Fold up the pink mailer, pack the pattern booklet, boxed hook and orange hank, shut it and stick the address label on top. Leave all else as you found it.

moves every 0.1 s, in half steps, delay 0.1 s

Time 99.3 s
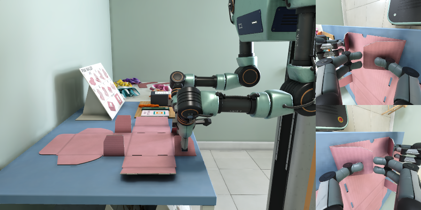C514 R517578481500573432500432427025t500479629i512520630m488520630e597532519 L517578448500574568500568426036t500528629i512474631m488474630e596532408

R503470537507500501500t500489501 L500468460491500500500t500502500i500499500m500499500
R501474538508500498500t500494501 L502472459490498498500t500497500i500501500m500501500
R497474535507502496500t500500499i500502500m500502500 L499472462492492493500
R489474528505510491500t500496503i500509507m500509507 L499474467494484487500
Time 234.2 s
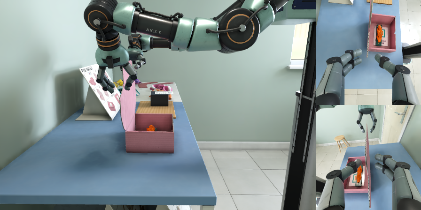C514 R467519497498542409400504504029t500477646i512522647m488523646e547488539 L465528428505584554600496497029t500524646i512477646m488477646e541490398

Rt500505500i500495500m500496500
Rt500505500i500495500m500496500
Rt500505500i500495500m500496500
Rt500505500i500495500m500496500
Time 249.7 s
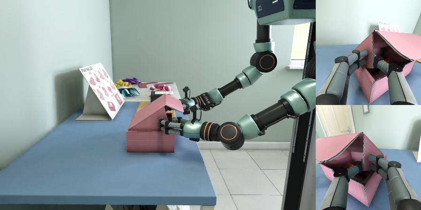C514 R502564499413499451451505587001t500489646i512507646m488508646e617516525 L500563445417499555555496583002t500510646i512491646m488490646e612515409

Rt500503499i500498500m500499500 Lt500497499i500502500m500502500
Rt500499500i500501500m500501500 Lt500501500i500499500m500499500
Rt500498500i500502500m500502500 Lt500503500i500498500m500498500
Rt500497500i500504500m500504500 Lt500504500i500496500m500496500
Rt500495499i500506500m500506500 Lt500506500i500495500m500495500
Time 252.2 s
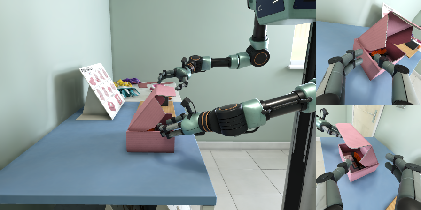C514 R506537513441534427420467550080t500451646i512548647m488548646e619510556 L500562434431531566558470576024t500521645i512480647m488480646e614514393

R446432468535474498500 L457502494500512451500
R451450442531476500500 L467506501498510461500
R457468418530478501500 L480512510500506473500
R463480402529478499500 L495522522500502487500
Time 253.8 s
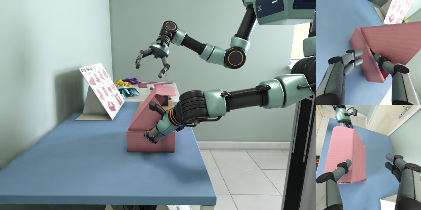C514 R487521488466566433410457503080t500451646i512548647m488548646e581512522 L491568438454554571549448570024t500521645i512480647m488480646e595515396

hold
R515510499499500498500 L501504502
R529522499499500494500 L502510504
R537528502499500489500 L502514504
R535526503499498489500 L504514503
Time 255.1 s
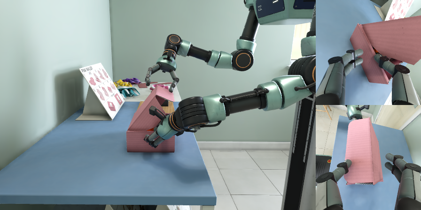C514 R497539488475569432405469503080t500451646i512548647m488548646e590514523 L491572439454553572549448570026t500523646i512480647m488480646e593515397

R499542503500500496500 Lt500497500
R494540501500500496500
R483528502500500496500
R474520502499500494500
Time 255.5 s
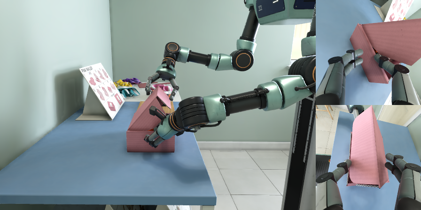C514 R497548488477570432404472503080t500451646i512548647m488548646e588514523 L491571439454553572549448570025t500522646i512480647m488480646e593515397

R470514502500500491500 L503508501497498499500
R474516502501500488500 Lt500497499
R487520500500500491500t500502500 L504508503
R498524501500500491500 Lt500496499
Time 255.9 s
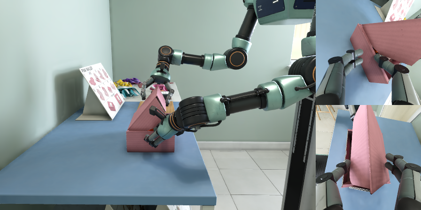C514 R492551488482571432403478503082t500449645i512548647m488548646e582512524 L491571439454553571549448570025t500522646i512480647m488480646e593515397

R507526501501502493500t500503500
R513528500501502493500
R518532500499500494500m500496501
R518532500i500499500m500495501
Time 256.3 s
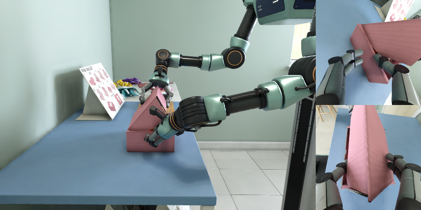C514 R492556488485572432402482503085t500450645i512548647m488555645e580512524 L491571439454553571549448570024t500521645i512480647m488480646e594515397

R521534501t500506500i500494500m500487502
R522534500501500497500t500513500i500485500m500478502
R528536502t500523497i500477499m500472501
R530538501t500531494i500469498m500463500
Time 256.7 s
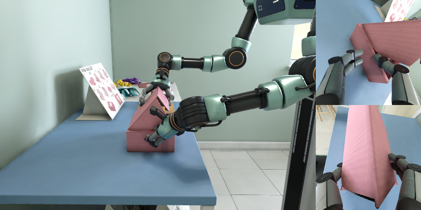C514 R493558488482571432402479503084t500455645i512552646m488560645e582512524 L491572439454553571549448570024t500521645i512480647m488480646e593515397

R530538501t500526494i500467497m500461499 Lt500497500
R530536501t500514497i500469498m500464500
Rt500501500i500474499m500469501
Rt500493502i500480500m500475502
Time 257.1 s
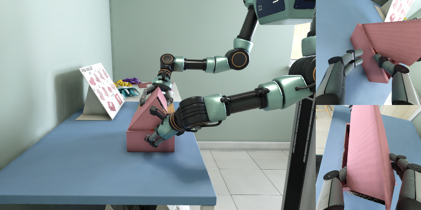C514 R493559488478569431404473504063t500477642i512553646m488560645e585513524 L491572439454553571549448570025t500522646i512480647m488480646e593515397

R525530501t500487503i500485501m500480502
R521522501503498483500t500486502i500488501m500484502
R512514501501500493500t500492501i500491501m500488502 Lt500496500
R504504500501500502500t500503499i500496500m500495501
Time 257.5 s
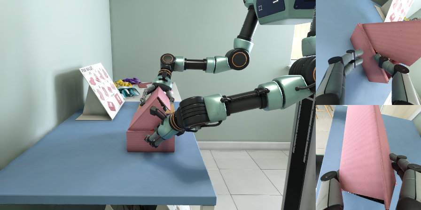C514 R494559488479570432403474504078t500463645i512555646m488562644e585513524 L491572439454553571549448570025t500522646i512480647m488480646e593515397

R499496503500500509500t500509499i500501500m500501500
R496486504501498520500t500506499i500502500m500502500
R495478507502498530500t500501499i500503500m500504500 Lt500496499
R500474509503500534500t500496500i500504500m500505500 Lt500496499
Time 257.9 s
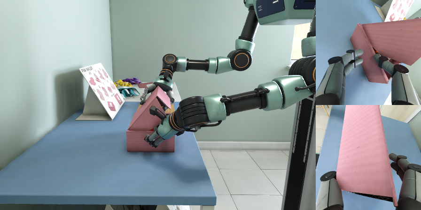C514 R493557488471567432407463503075t500467644i512556646m488563645e590515524 L491571439454553571549448570024t500521646i512480647m488480646e594515397

R509474509503500532500t500480501i500509500m500508501 L503508501
R521468505501500524500t500478501i500505500m500503501
R532464502500500518500i500500501m500497502
R538456501t500492500i500495501m500493501 L501502497
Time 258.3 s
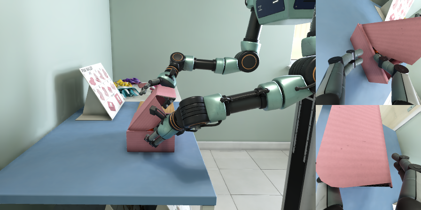C514 R495551490458561433417445503101t500448645i512562646m488569645e600516525 L491571439454553571549448570024t500521646i512480647m488480646e594515397

R540448500t500505500i500494501m500494501 L500496496
R538442499500500496500t500504500i500488500m500488500 L490492494
R534442497498500492500t500501500m500487500 L479490495
R524440495498498487500t500502500i500496500m500488500 L470492497t500498499
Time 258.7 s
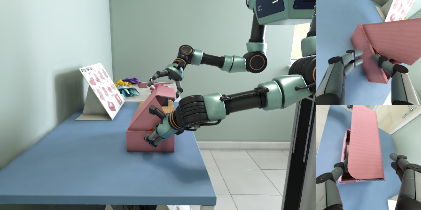C514 R502542490456561433417444503093t500449645i512555647m488561647e606516524 L490571439454554571548448571023t500520646i512480647m488480646e593515396

R513440494499498480500i500497500m500494500 L465494502t500502500
R491448495500500478500t500499500m500496500 L471500505t500503500
R471462496498500479500t500500501 L483508506
R461470497498500479500t500498500 L492512506
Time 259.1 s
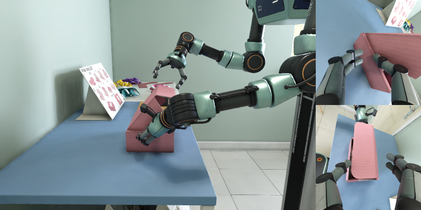C514 R503530489465566433410456503083t500449645i512549647m488549646e597516523 L483570439454554571548448571023t500520645i512480647m488480646e586514398

R461474497499500480500t500506500i500494500m500494500 L498512505
R475484499t500503500i500499500m500499500 L502510504
R493494499500500496500t500506500i500497500m500496500 Lt500500501
Rt500499500i500502500m500502500
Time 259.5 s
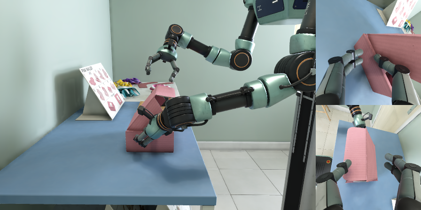C514 R497526488473569433406466503077t500452646i512546647m488546646e587514523 L482572439454553571548448570025t500522645i512480647m488480646e585514398

Ri500502500
hold
Lt500499500
R499500503
Lt500498500
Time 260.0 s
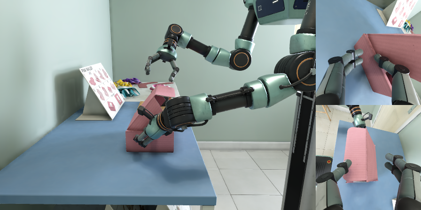C514 R497526488473569433406466503079t500451646i512547647m488547646e587514523 L482572439454553571548448570025t500522646i512480647m488480646e584514398

hold
hold
R504522500
R507544501
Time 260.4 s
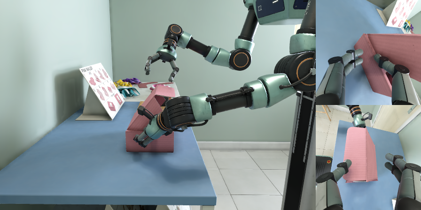C514 R497527488473569433406466503079t500451646i512547647m488548646e587514523 L482572439454553571548448570025t500522646i512480647m488480646e584514398

R507554501499502498500 Lt500498500
R503550501501502497500
R501548502500500496500
R501548502500500496500 Lt500498500
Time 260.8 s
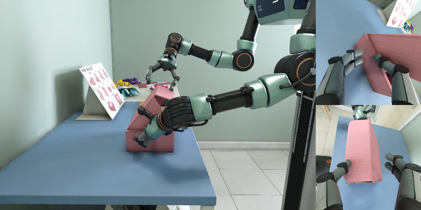C514 R497538488474569433405468504079t500451646i512547647m488548646e590514523 L482572439454553571548448570025t500522646i512480647m488480646e584514398

R501548502500500496500
R501546502 Lt500497500
R492538502501500497500
R483530502500500496500
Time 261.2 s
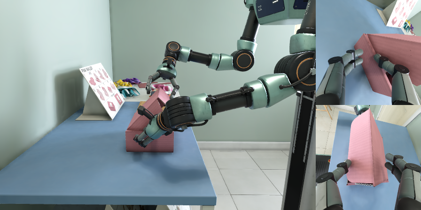C514 R497546488476570433405470504080t500451646i512547647m488548646e590515523 L482571439454553571548448570024t500521646i512480647m488480646e584514398

R473522500500500491500
R471520501499500489500
R474518502499500485500
R481520503500502478500t500502500
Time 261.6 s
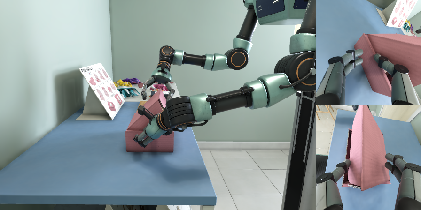C514 R492552488482571432402479504081t500449646i512547647m488548646e582512525 L482571439454553571548448570024t500521646i512480647m488480646e584514398

R489522501499502471500
R496524500499500467500t500503500
R500516500500500478500
Rt500504500
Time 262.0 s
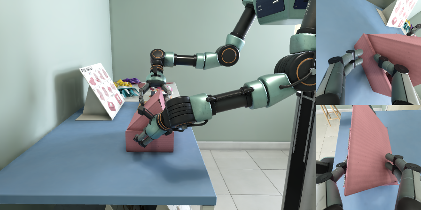C514 R491556488496573432400498504082t500449645i512547647m488549646e572508525 L482571439454553571548448570024t500521646i512480647m488480646e584514398

hold
Rt500505500
R503504501m500497501
R510512502500500509500m500496501
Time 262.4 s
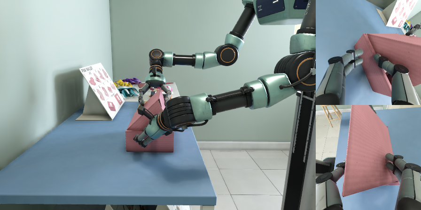C514 R491556488496573432400498504082t500450645i512547647m488551646e572508525 L482571439454553571549448570024t500521646i512480647m488480646e584514398

R519520502501500520500
R523526502502500521500t500504500m500495501
R522524500501500515500t500504500 Lt500497499
R518524500500500509500t500503500i500499500m500496501
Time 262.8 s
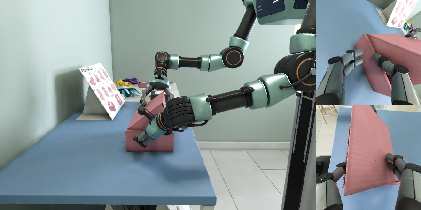C514 R493559488487573432401486504082t500451645i512547647m488552646e579511525 L482571439454553571549448570024t500521646i512480647m488480646e584514398

R518522500500500504500t500505500i500496500m500493500
R518522500i500495500m500491501
R518520500
Rm500491501
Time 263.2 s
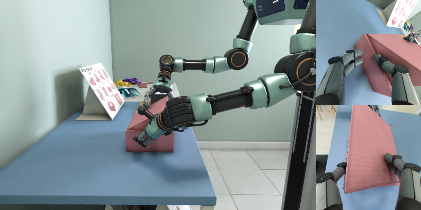C514 R496562488483572432402481504081t500452645i512543647m488556646e585513524 L482571439454553571548448570024t500521645i512480647m488480646e584514398

R510510502m500490501
hold
hold
R512512501499500489500t500503500m500491501
R516516501501500484500t500501500m500497500
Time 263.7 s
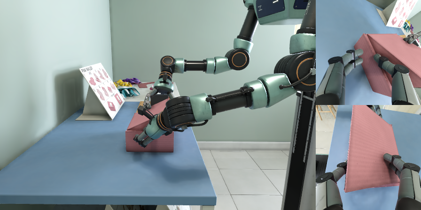C514 R497563488483572432402481504081t500452645i512543647m488558646e585513525 L482571439454553571548448570024t500521645i512480647m488480646e584514398

R524516499501500484500t500499500i500501500m500500501
R529512499502500486500t500498500i500503500m500500501
R533510499502502486500t500498500
R530504498501502488500t500498500m500496501
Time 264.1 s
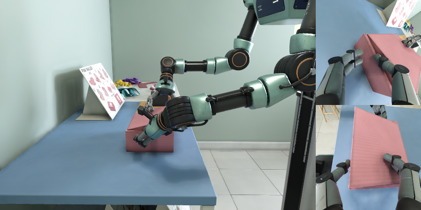C514 R500565488489573433401489504086t500451645i512544647m488565645e586513524 L482572439454553571548448570024t500521645i512480647m488480646e584514398

R530508498501500488500m500494501
R526512498500500487500m500490502
R519512497500500487500m500488503
R515514499499500489500m500488503
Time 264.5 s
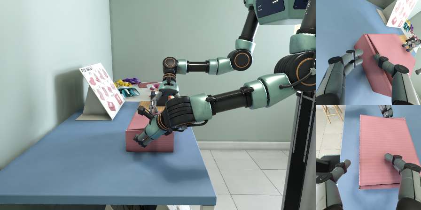C514 R505566488494574433400496505090t500449645i512545647m488566644e588514523 L482571439454553571548448570024t500521645i512480647m488480646e584514398

R511510499m500489502
R507504501500500496500 L504506500
R507496501m500490502 L504498498
R505488502 L503490496498502501500
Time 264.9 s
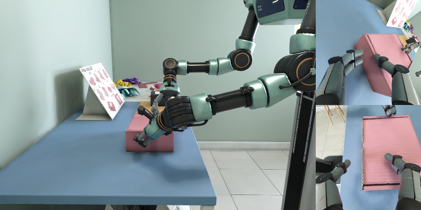C514 R506567487495574433400498505088t500449645i512545647m488563645e588514523 L482571439454553571548448570024t500521645i512480647m488480646e584514398

R504480500 L502482495
R504474498i500503500m500499500 L504474494500502500500
R504474498t500499500i500507500 L506466490t500501500
R503474501i500506500m500500499 L511456486t500502500
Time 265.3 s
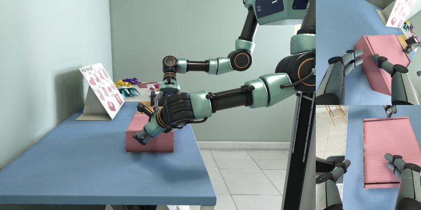C514 R507563488497574433400500505084t500449645i512546647m488554647e589514523 L482569439455553571549448570022t500519645i512480647m488480646e586514397

R503470501499500503500t500499500m500498500 L515444481
R504466500501500506500t500499500 L522434478
R509460500500498509500m500498500 L523428475
R511458499500498509500 L524432477
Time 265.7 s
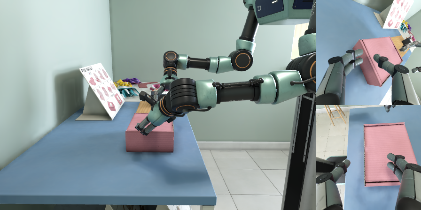C514 R507558488495574433400498505088t500448645i512551647m488553646e590514523 L485558435455554571549448570024t500521645i512480647m488480646e590514392

R507472501499500507500 L518456487
R504490500
L501498502
hold
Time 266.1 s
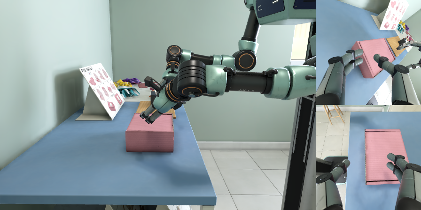C514 R508552487492574433400493504088t500447645i512552647m488552646e592515522 L488549431455554571549448570024t500521645i512480647m488480646e594513386

hold
hold
hold
R504496498
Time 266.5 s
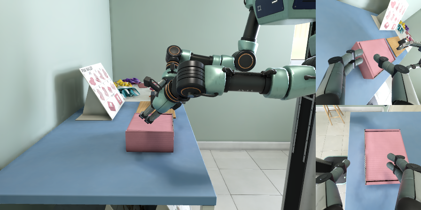C514 R508552488492574433400493504088t500447645i512552647m488552646e592515522 L488549432455553571549448570024t500521645i512480647m488480646e594513386

hold
R503498501
hold
hold
B500499495
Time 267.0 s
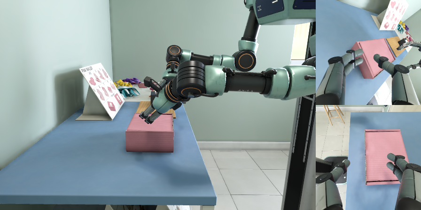C514 R508552487492574433400493504088t500447645i512552647m488552646e592515522 L488549432455553571549448570024t500521645i512480647m488480646e594513386

B500498480
B500496462
B500495450
B500495450
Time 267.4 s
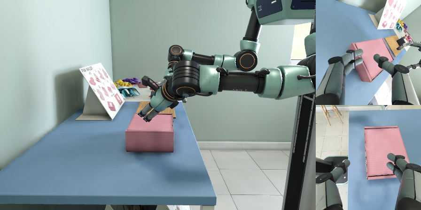C514 R510552493489574434401493509088t500447645i512552647m488552646e595515524 L486549439458553574553448567024t500521645i512480647m488480646e590513388

B500496460
B500498479
hold
hold
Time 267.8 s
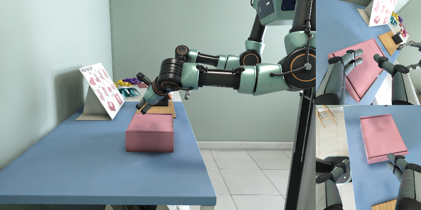C514 R514552509481574435402493520088t500447645i512552647m488552646e602515529 L484549457467554578560448561024t500521645i512480647m488480646e582513394

hold
hold
hold
hold
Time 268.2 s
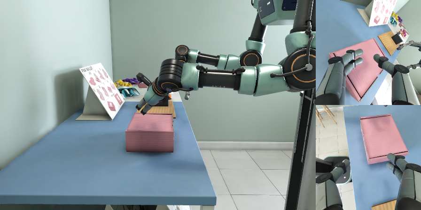C514 R514552508481574435402493520088t500447645i512552647m488552646e602515529 L484549456467553578560448561024t500521645i512480647m488480646e582513394

hold
hold
R506492544510500506500t500503500i500497500m500496500
R512486588517502512500t500512500i500488500m500488500
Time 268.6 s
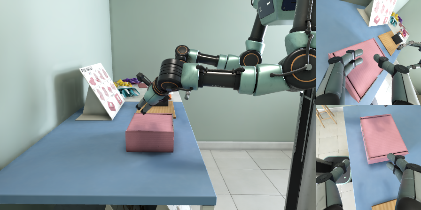C514 R514552508481574435402493520088t500447645i512552647m488552646e602515529 L484549456467553578560448561024t500521645i512480647m488480646e582513394

R515482611521502514500m500487500
R516484613521502514500t500509500i500488500m500488500
R514484609522504514500i500488500m500488500
R513484607522504514500t500503500i500488500m500488500
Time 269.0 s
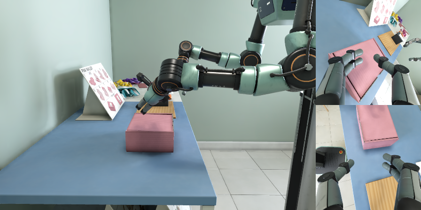C514 R516549528474580446404482520064t500458645i512540647m488540646e608515544 L485549456467553578560448561024t500521645i512480647m488480646e582513394

R511482608523502515500t500510500i500488500m500488500
R513484607521502514500t500512500i500488500m500488500
R514486609521502514500t500512500i500495500m500495500
R513490607522502514500t500511500i500495500m500495500
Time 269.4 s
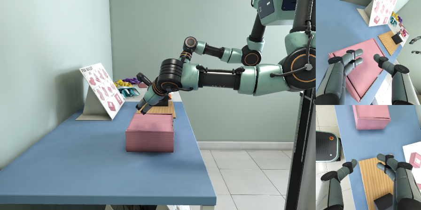C514 R518546551464584460407469518042t500467646i512526647m488526646e616509563 L484549456467553578560448561024t500521645i512480647m488480646e582513394

R514498609523502515500t500508498i500493498m500494498
R513504607523504515500t500503500i500498500m500498500
R514508609523504515500t500507498i500494499m500495499
R514508609523502515500t500515495i500489497m500490497
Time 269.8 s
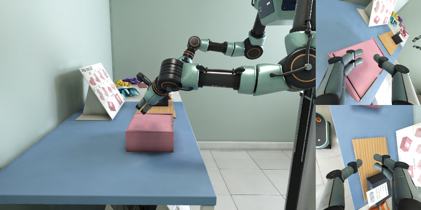C514 R520546573455585473410458514025t500478645i512519646m488520646e625499579 L485549456467553578560448561024t500521645i512480647m488480646e582513394

R513510607522502514500t500499501i500502501m500502501
R514510609523504515500i500505501
R514510609521504516500
R513510603521502514500
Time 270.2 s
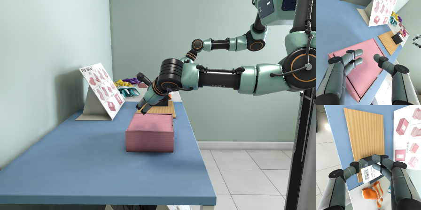C514 R522548597446584488416447508020t500481645i512518646m488518646e631489589 L485549456467553578560448561024t500521645i512480647m488480646e582513394

R509518591520502513500t500499500m500501500
R505530569516502510500
R499546538510502506500
R494554514
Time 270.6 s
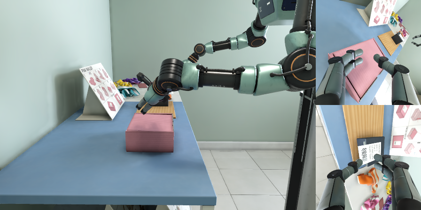C514 R523553617439579500421439501026t500478645i512521646m488521647e631487590 L485549456467553578560448561024t500521645i512480647m488480646e582513394

R496538500
hold
hold
hold
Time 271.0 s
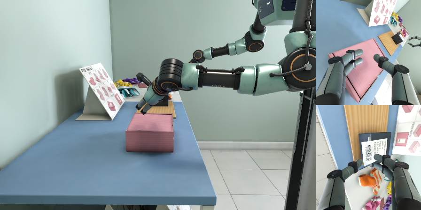C514 R522560618438579500421438501026t500478645i512521646m488521647e629491587 L484549456467553578560448561024t500521645i512480647m488480646e582513394

hold
hold
R500496496
hold
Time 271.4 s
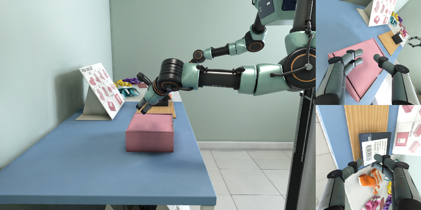C514 R523560618438579500421438501026t500478645i512521646m488521647e629491587 L485549456467553578560448561024t500521645i512480647m488480646e582513394

hold
hold
R497516499
R493534499
